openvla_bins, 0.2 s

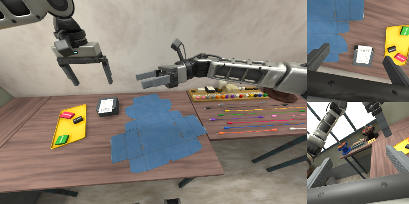R -34 -68 317, -95 26 -19, -28 -36 89, 110. L -219 -76 371, 0 72 69, -100 6 -6, 110. Base. Camera 537, 0 -72 -69

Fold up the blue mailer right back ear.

133 102 187 54 170 173 255 128 128 128 128 128 128 255 128 128 128
